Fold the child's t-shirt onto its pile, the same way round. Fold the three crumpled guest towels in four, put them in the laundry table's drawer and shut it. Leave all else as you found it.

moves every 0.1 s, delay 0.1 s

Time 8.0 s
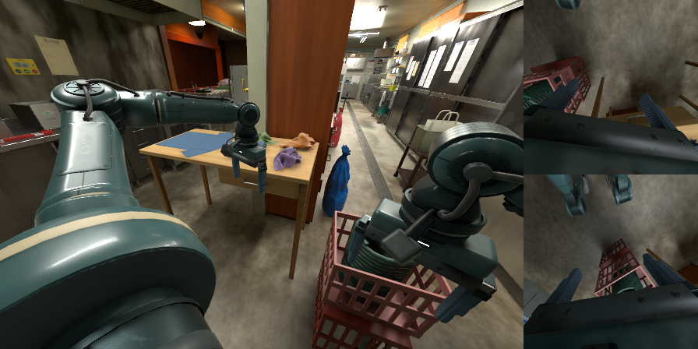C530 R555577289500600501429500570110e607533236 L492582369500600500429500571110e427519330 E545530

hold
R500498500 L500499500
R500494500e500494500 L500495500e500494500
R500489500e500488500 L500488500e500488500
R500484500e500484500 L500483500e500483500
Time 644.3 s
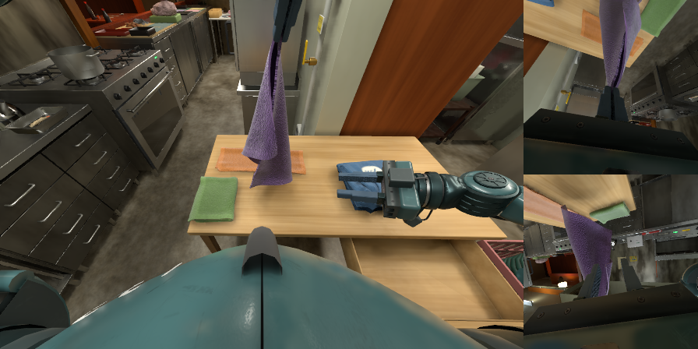C549 R546582309412532534468512406036e638542233 L510522342488583554401496486003e446497296 E500549

hold
hold
hold
hold
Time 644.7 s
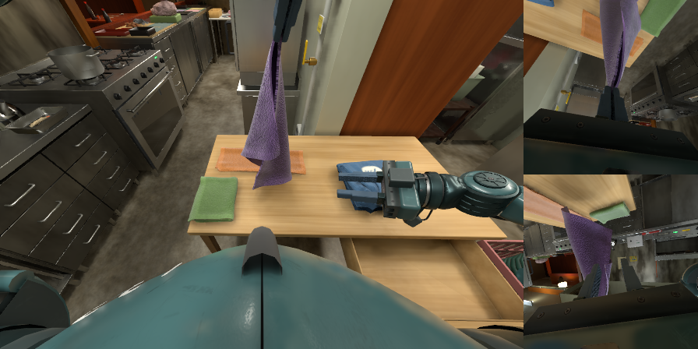C549 R546582309412532534468512406036e638542233 L510522342488583554401496486003e446497296 E500549

hold
hold
hold
hold
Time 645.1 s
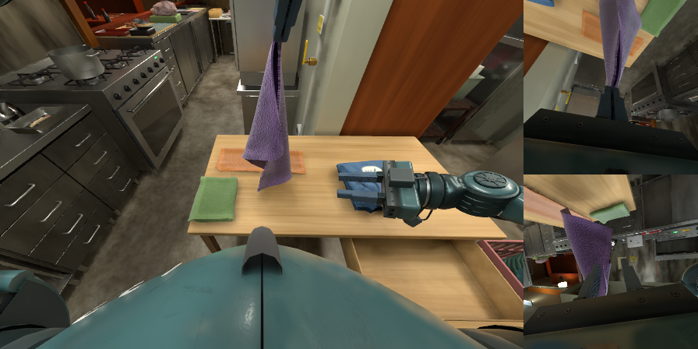C549 R546582309412532534468512406036e638542233 L510522342488583554401496486003e446497296 E500549

hold
hold
hold
hold
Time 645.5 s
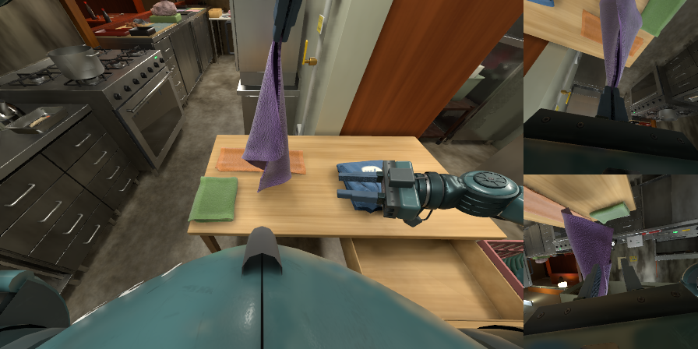C549 R546582309412532534468512406036e638542233 L510522342488583554401496486003e446497296 E500549

hold
hold
hold
hold
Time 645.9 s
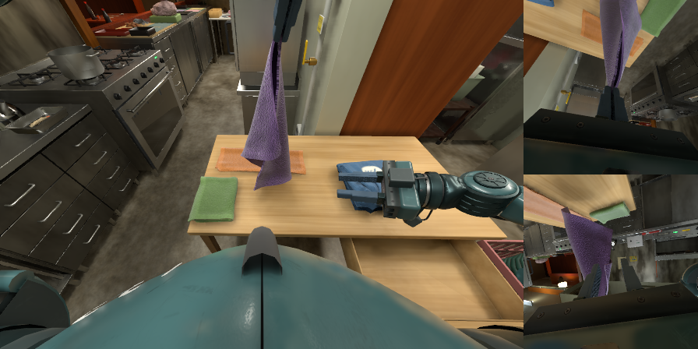C549 R546582309412532534468512406036e638542233 L510522342488583554401496486003e446497296 E500549

hold
hold
hold
hold
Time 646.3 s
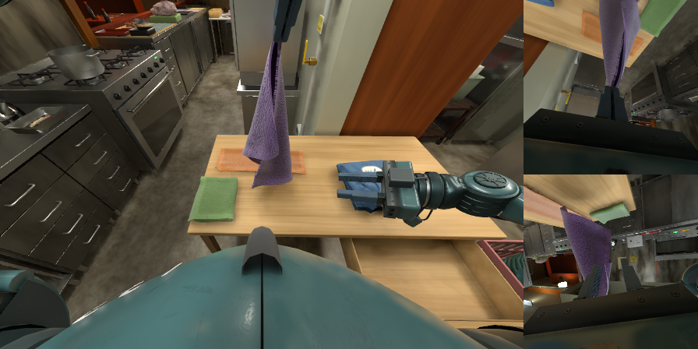C549 R546582309412532534468512406036e638542233 L510522342488583554401496486003e446497296 E500549

hold
hold
R499500500
R496499502500499501500
R493498504499499503500
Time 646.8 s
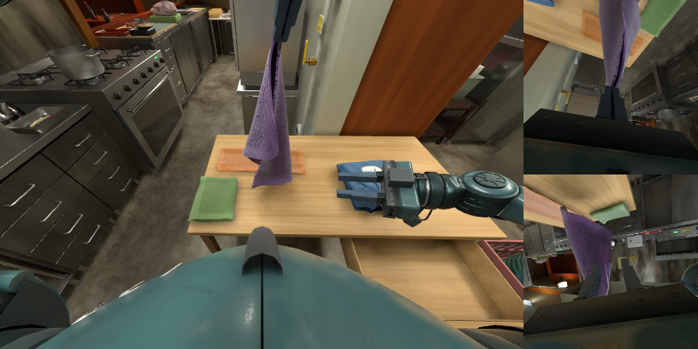C549 R545582309411532534468511406036e638542234 L510522342488583554401496486003e446497296 E500549

R490497506499498503500
R488497507500498503500
R487496508500498504500
R486496508499497505500
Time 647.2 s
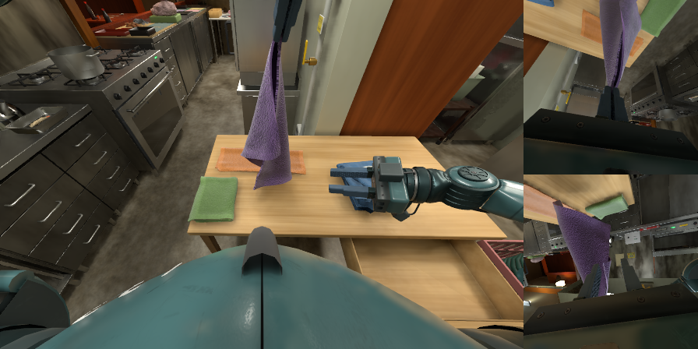C549 R540581312409527531471509405036e637545241 L510522342488583554401496486003e446497296 E500549

R484495508499497505500
R484495509499498505500
R484495510499497505500
R483496509499497505503
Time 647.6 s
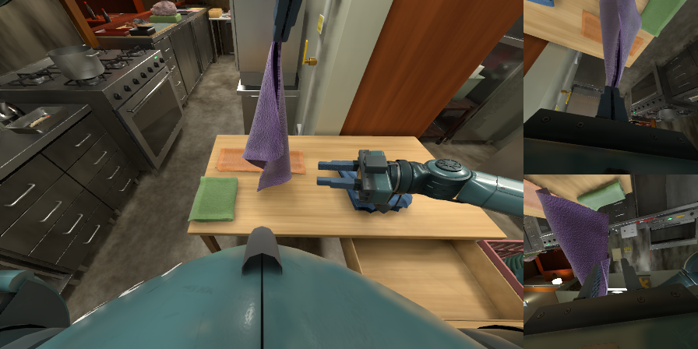C549 R533579317406520526475505403036e636549250 L510522342488583554401496486003e446497296 E500549

R484496509499497505500
R484495509500497505500
R484495509500498504500
R485496509499498504500e492517514
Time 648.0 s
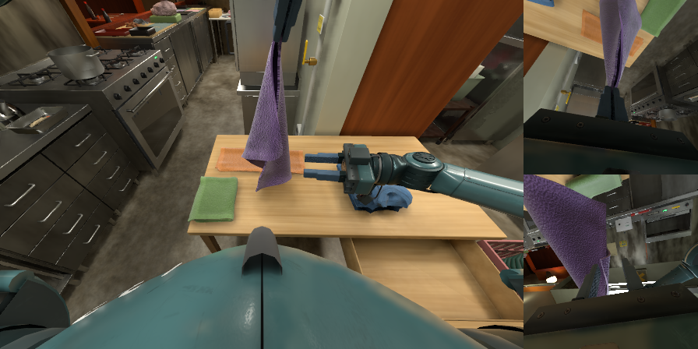C549 R526577320403514522479502402039e632556258 L510522342488583554401496486003e446497296 E500549

R487496508499498504500e492519511
R488497506499498504500e492517510
R489497505500498503500e493513509
R491498505500498503500
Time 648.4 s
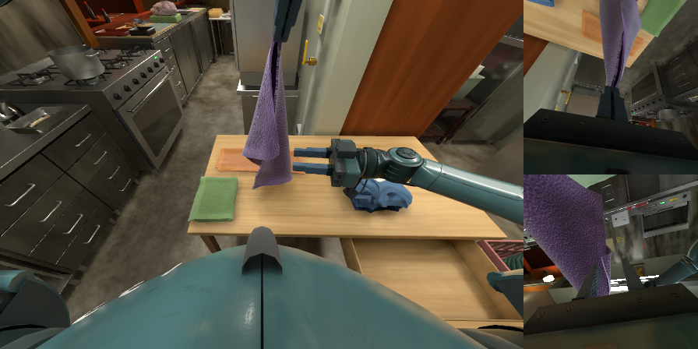C549 R520575324402508518482500402039e629563263 L510522342488583554401496486003e446497296 E500549

R495499503
hold
hold
hold
R500500501500498500500
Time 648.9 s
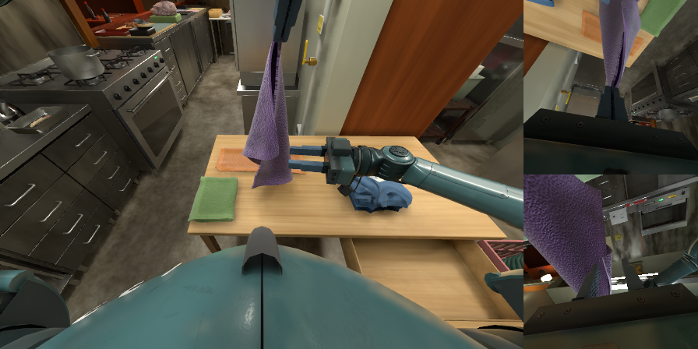C549 R519575324402507517483500401039e628564264 L510522342488583554401496486003e446497296 E500549

R499500502500496500500
R499500503500495500500e495507506
R498500503500494500500e493510507
R497501502500493500500
